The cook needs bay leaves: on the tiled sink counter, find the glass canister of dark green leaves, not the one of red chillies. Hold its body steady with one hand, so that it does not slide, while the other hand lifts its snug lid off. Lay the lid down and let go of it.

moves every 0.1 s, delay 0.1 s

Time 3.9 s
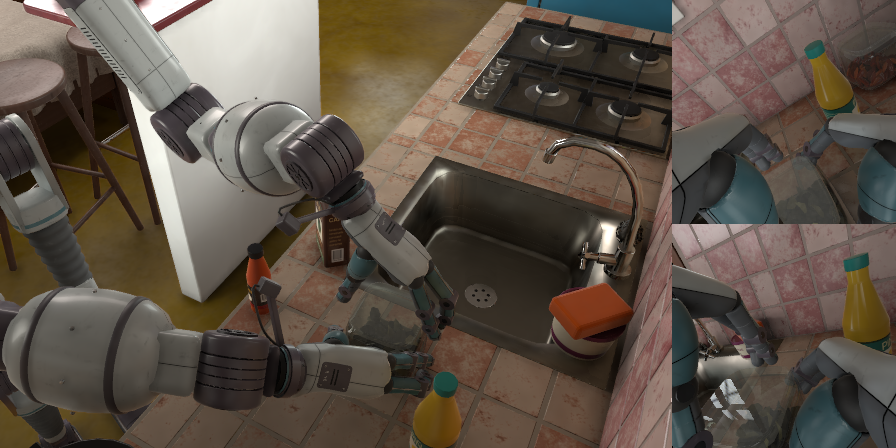C543 R514682372533564569590500457119t521486652i530630654m506630655e360634361 L518669381500600500410500543119t521513652i530370654m506370654e432652480

R501504501e501497498
hold
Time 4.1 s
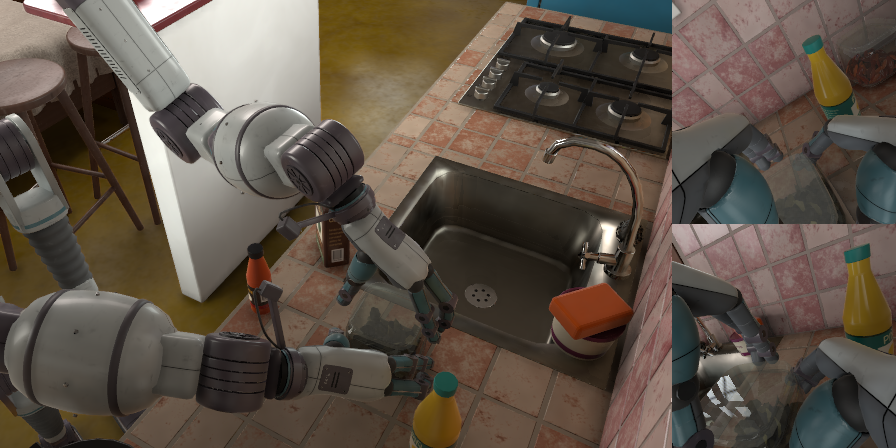C543 R515683373533564569590500457119t521486652i530630654m506630655e361634360 L518670381500600500410500543119t521513652i530370654m506370654e431652480

hold
hold
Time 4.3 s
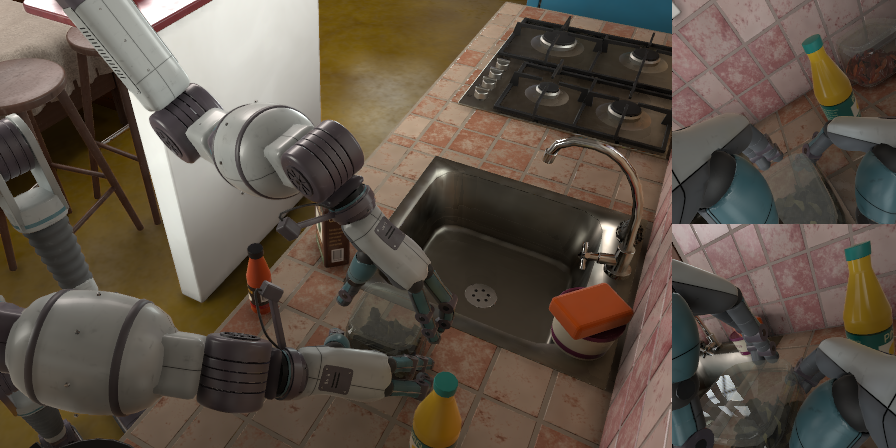C543 R515684373533564569590500457119t521486652i530630654m506630655e361633360 L518671381500600500410500543119t521513652i530370654m506370654e431652480

hold
Rt500503501i500497501m500496500 Lt500497501i500503501m500504500
R500501500t500505501i500495501m500495500 Lt500496501i500505501m500505500
Rm500495500 Lt500496501m500505500
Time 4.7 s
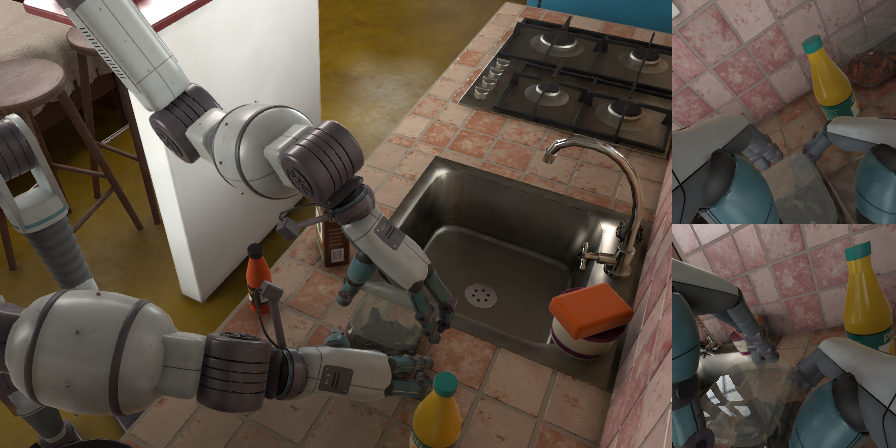C543 R515684373533564569590500457119t521487652i530629654m506629654e361633360 L518671381500600500410500543119t521513652i530371654m506371654e431652480

R500501500t500504501i500495500m500495500 Lt500496501i500505500m500505500
Rt500506500i500495500m500495500 Lt500494500i500504500m500505500
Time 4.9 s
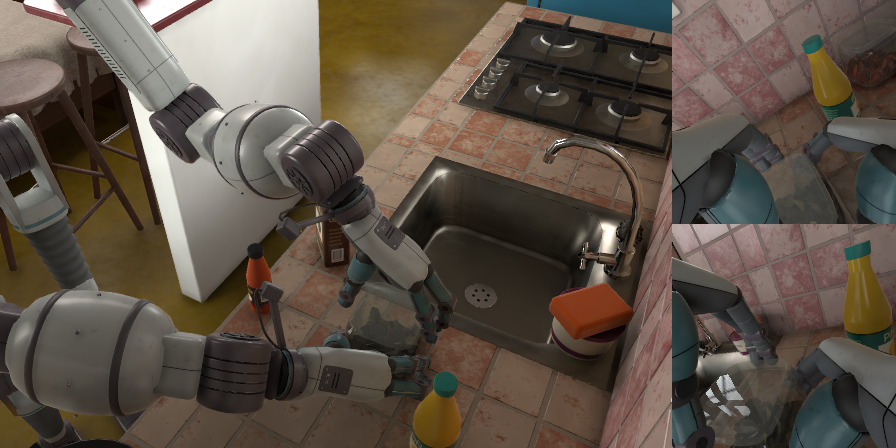C543 R515684373533564569590500457113t522491653i530625655m506626654e361633360 L518671381500600500410500543114t522510653i530376655m506375654e431652480

Rm500495500 Li500504500m500505500
Ri500501500m500495500 Lt500496500i500504500m500505500
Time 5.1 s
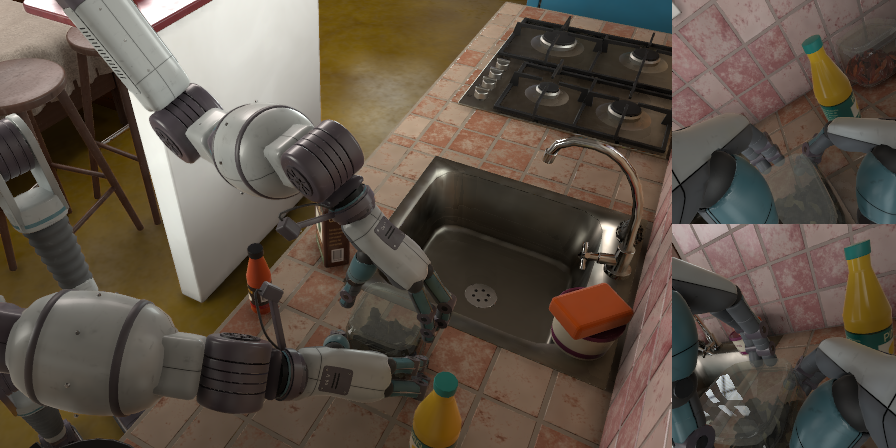C543 R515684373533564569590500457108t522494654i530622655m506622654e361633360 L518671381500600500410500543108t522507654i530379655m506378654e431652480

Rt500498500m500495500 Lt500496500i500504500m500505500
Rm500495500 Lt500495500i500504500m500505500
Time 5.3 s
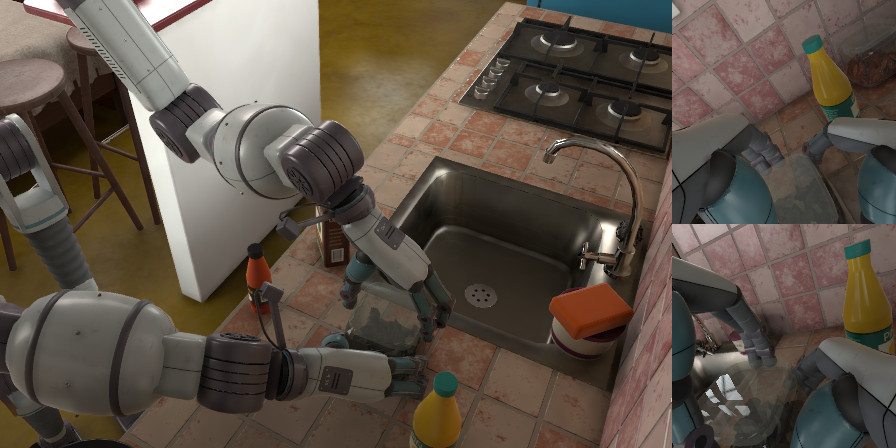C543 R515684373533564569590500457105t521495653i530622654m506619654e361633360 L518671381500600500410500543102t522503653i530381655m506381654e431652480

Rt500509501i500495501m500499500 Lt499500500i500499500m500501500
Rt501525502i500486502m500494500 Lt500487502i500507501m500504500
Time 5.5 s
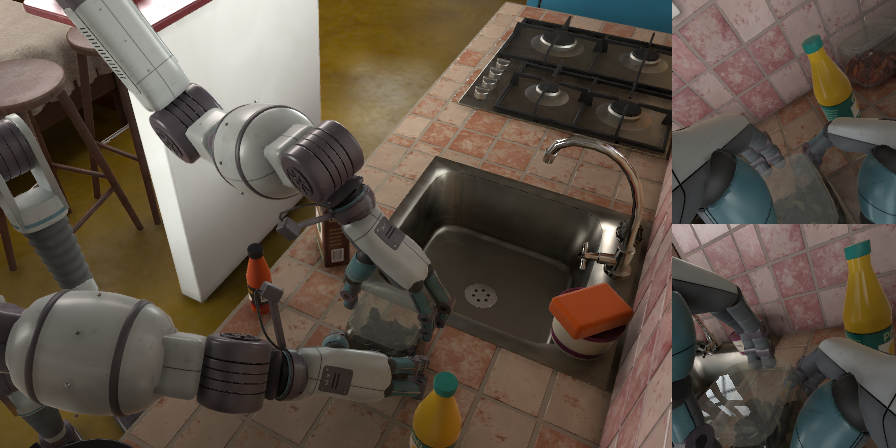C543 R515684373533564569590500457106t521493653i530623655m506617654e361633360 L518671381500600500410500543099t522502653i530383655m506383654e431652480

Rt501538500i500478502m500489500 Lt501472501i500517501m500508500
Rt502540499i499475502m500486499 Lt502461499i500525501m500513500
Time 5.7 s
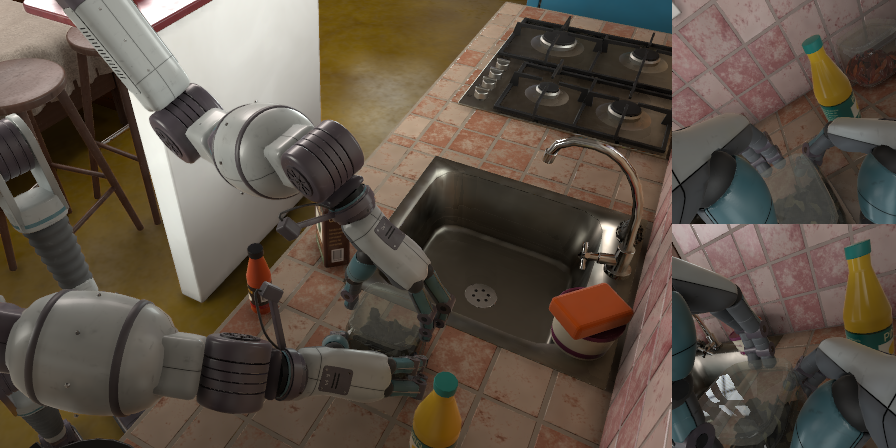C543 R515684373533564569590500457101t521497653i530621655m506617654e361633360 L518671381500600500410500543097t522500654i530383655m506383654e431652480

R500501500t502540499i499474502 L500499500m500514500
L500497500i499525500m500515499
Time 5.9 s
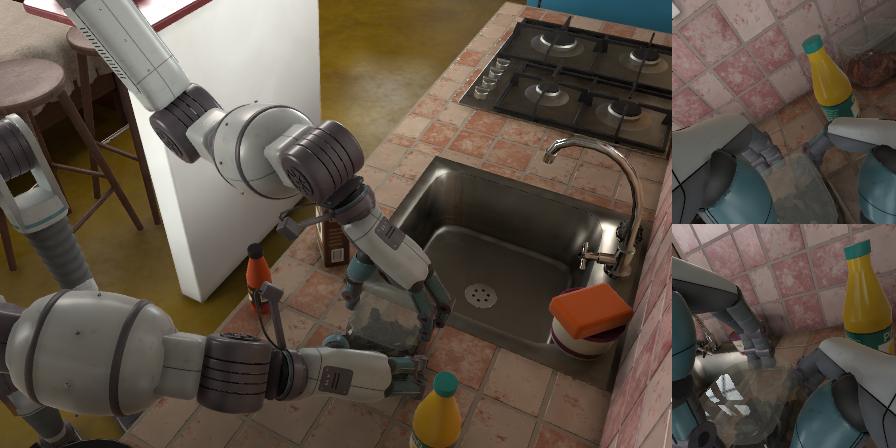C543 R515684373533564569590500457100t521498653i530621655m506617654e361633360 L518671381500600500410500543095t522499654i530384655m506383654e431652480

L500495500
R500502500 L500492500
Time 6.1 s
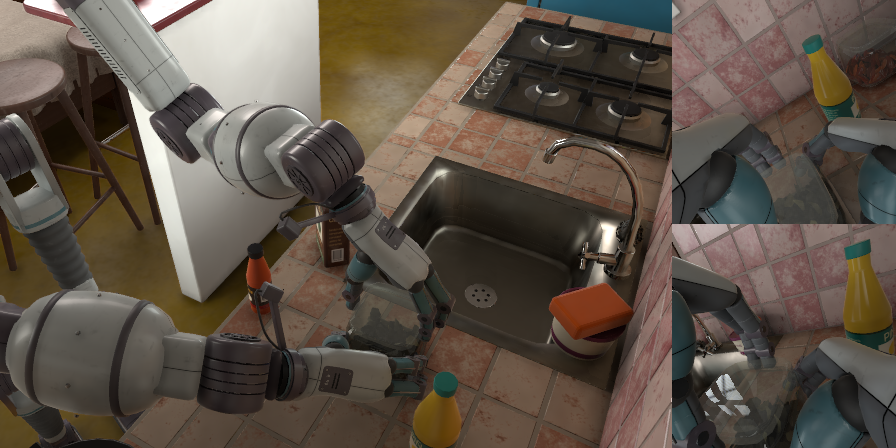C543 R515684373533564569590500457100t521498654i530620655m506617654e361633360 L518670381499600500410499543095t522499654i530384655m506383654e431652480

L500489500
L499488500
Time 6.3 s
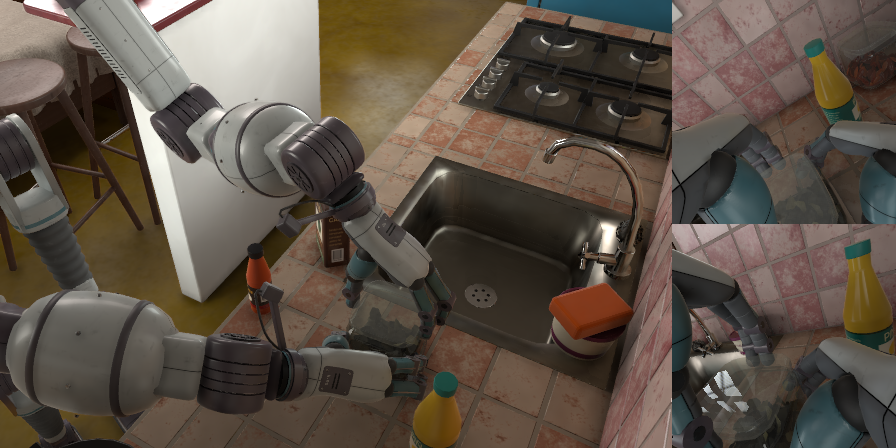C543 R515684373533564569590500457100t522498654i530620655m505616654e361633360 L518668381500600500410500543095t522499654i529384655m506384654e431652480

L499488500
R499501500 L500485500
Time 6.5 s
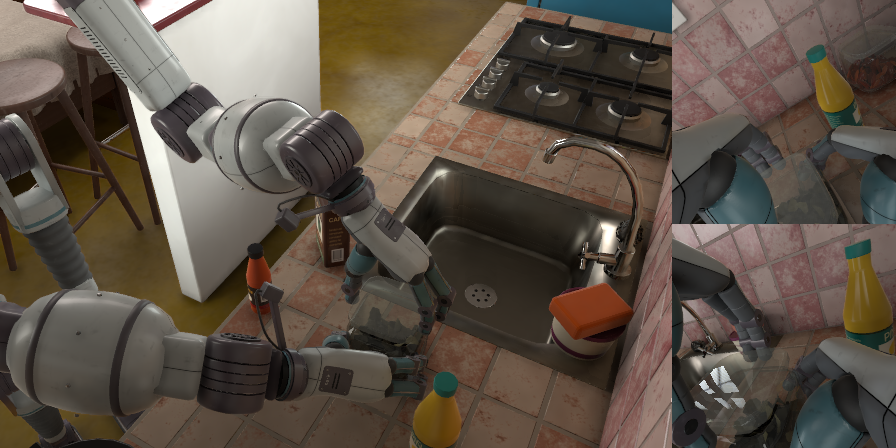C543 R515684373533564569590500457100t522498654i530620655m505616654e361633360 L518666381500600500410500543095t522499654i529384655m506384654e432652480

L501485500
R499500499 L501486500
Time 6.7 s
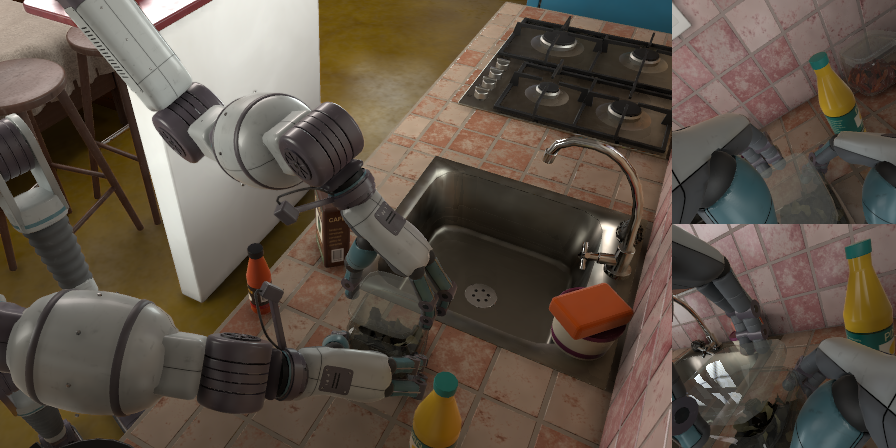C543 R515684373533564569590500457100t522498654i530620655m505616654e361633360 L518663381500600500410500543095t522499654i529384655m506384654e433651479

L500488500
R500500499 L500493500
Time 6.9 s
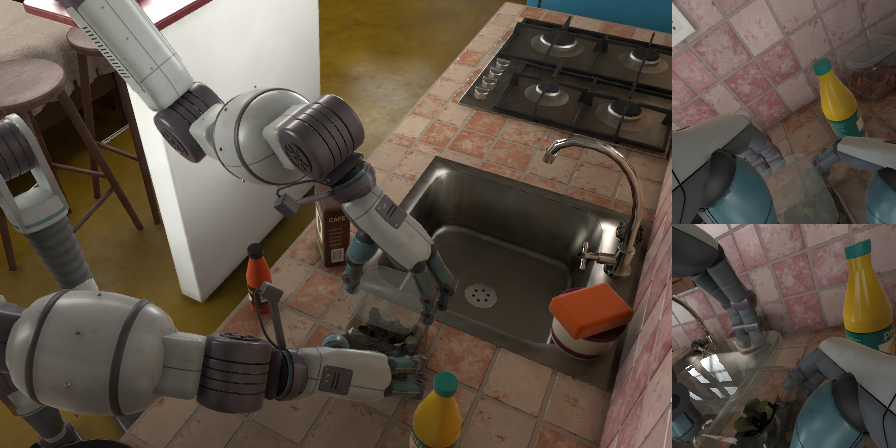C543 R515684373533564569590500457100t522498654i530620655m505616654e361633360 L518661381500600500410500543095t522499654i529384655m506384654e434651479

hold
hold
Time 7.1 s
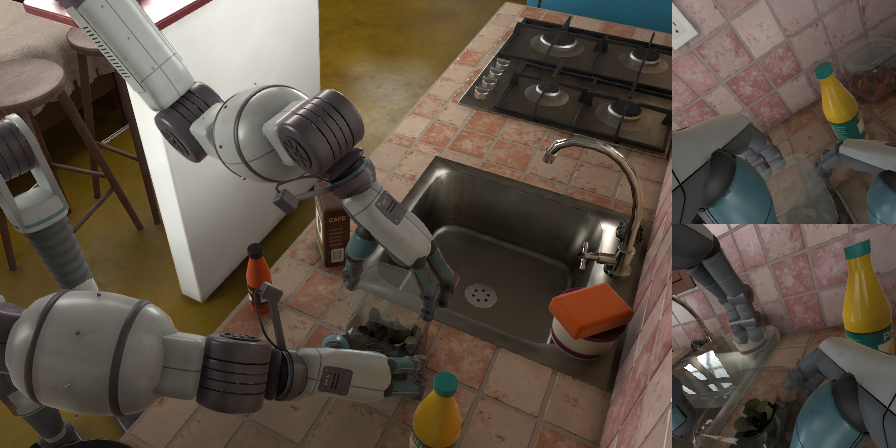C543 R515684373533564569590500457100t522498654i530620655m505616654e361633360 L518660381500600500410500543095t522499654i529384655m506384654e434651478

R500499500t501531500i499481502m500491500 L504499497499501500500t500466499i500522501m501512500
Rt500510501i500494501m500497500 L510498494498503501500t500472500i500518501m501510500
Rt500499500i500501500m500501500 L520496488497504502500t500476500i500515501m500509500
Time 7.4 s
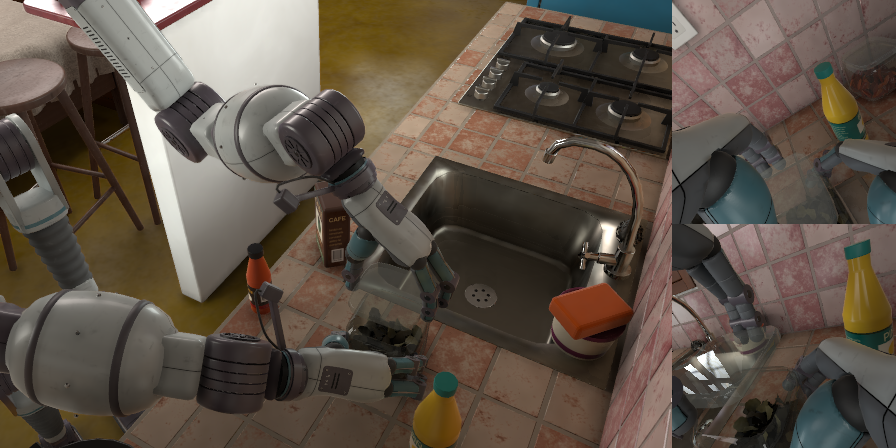C543 R515684373533564569590500457100t522498654i530621655m505616654e361633360 L518660381500600500410500543095t522499654i530384655m506384654e435650478

R501498500 L529496484496506503500t500480501i500514501m500508500
Rt501500500m500501500 L538496479494507504500t500481501i500512501m500507500
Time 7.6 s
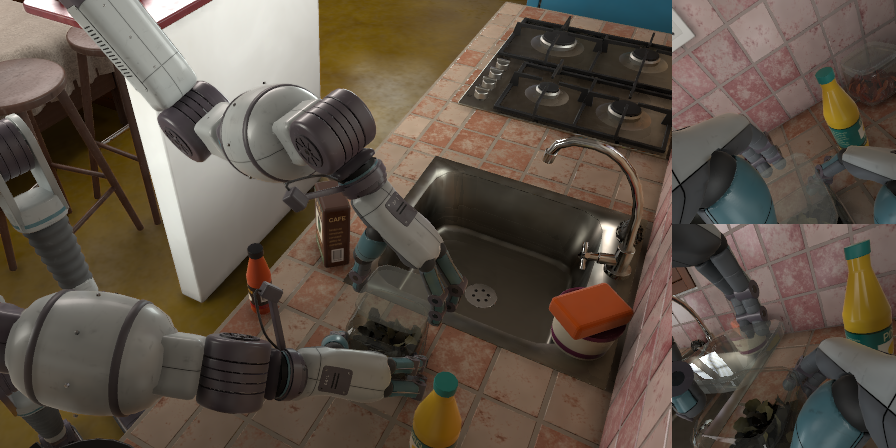C543 R515684373533564569590500457102t521496653i530622655m505617654e361633360 L522659379498600498411499546096t521500654i530384655m506383654e437649476

R500499500t501500500i500501500m500501500 L543499478493508505500t500483501i500511501
Rt501498500i500502500m500503500 L546503478492509505500t500484501m500506500
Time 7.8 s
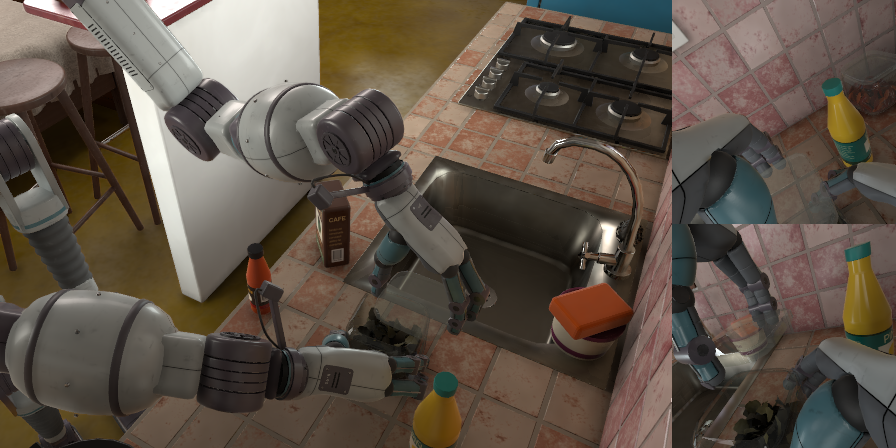C543 R515683373533564569590500457105t521495653i530622655m505618654e361633360 L529658374495600495414499550096t521500654i530384655m506383654e442645473

Rt501496500i500505499m500508500 L547507479492509505500i499510501
R499496499t500492499i500506499m501511500 L546514480492509504500t500485501
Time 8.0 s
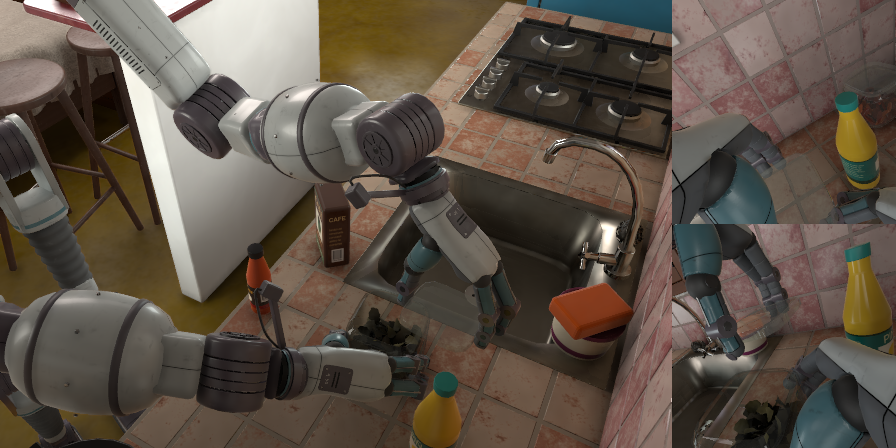C543 R515683373533564569590500457106t522494653i530624655m505619654e361633360 L538659370491599490417498556096t521500654i530384655m506383654e448640468

R498491497 L544520481492508504500i499509501
R496481493 L539529485492508504500t500486501i500509501
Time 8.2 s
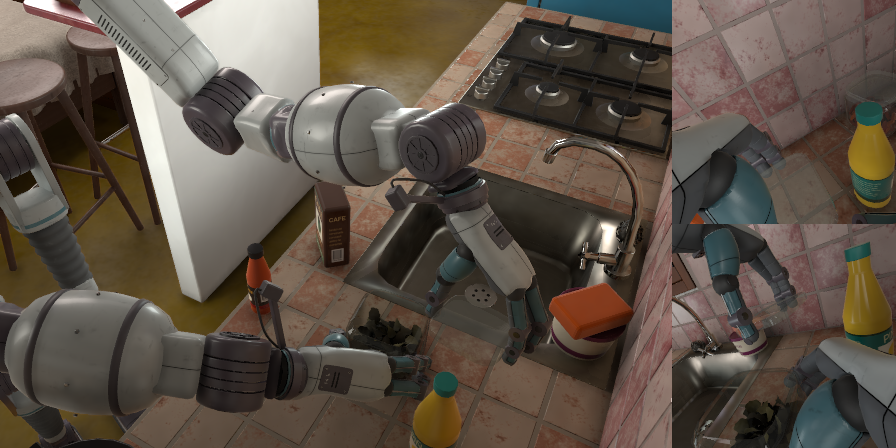C543 R515683373533564569590500457116t522490653i530628654m505626654e361633359 L547661365486598486421497561096t521500654i530384655m506383654e453635463

R495472490 L532536488493507504500
R493463488 L523543492494506503500
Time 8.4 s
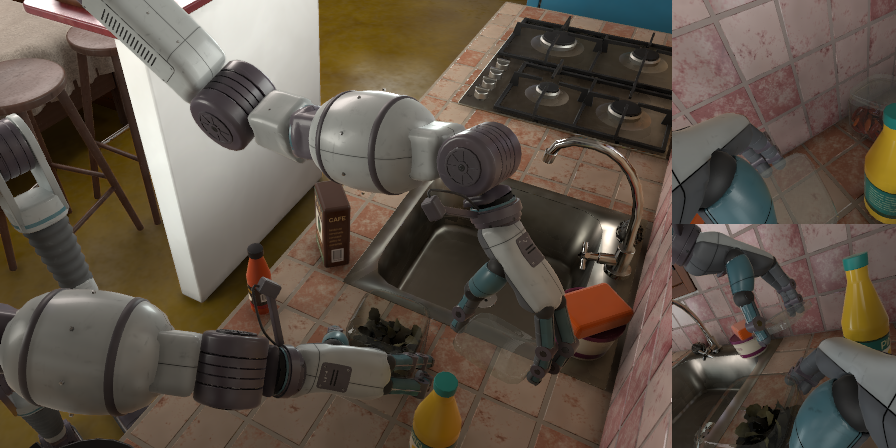C543 R514680372533564569590500457119t522487652i530630653m506630654e359633358 L555666362482597483425498566097t521500654i530384655m506383654e458629458

R491458488 L515546494495504501500m500505500
R487457489 L507542498497502500500
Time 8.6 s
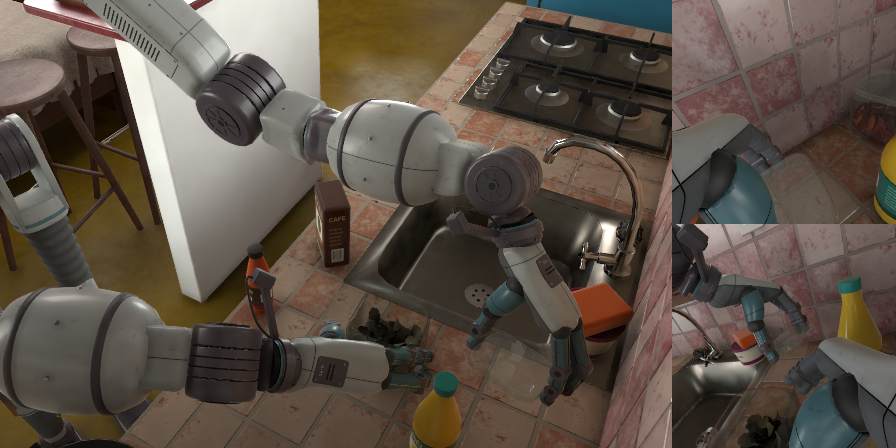C543 R513673369533564569590500457119t522486652i530630653m506630654e357632354 L560674360478595480428498569097t521500654i530384655m506383654e462624454

R484457491e483494478 L502534499498501500500t501486501
R480464496e481497480 L500522499
